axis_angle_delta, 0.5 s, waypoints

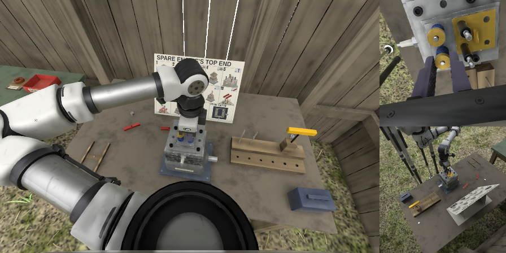R 542 -2 239, 0 0 -100, 99 -15 0, 20. Base. Head 0 54. Camera 243 0 695, 59 0 -81, 0 -100 0

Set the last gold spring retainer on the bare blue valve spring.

position: 0.0 0.0 -0.2; rotation: -0.32 -0.95 -0.01 0.2; gripper: 3.5
base: 0.0 0.0 0.0
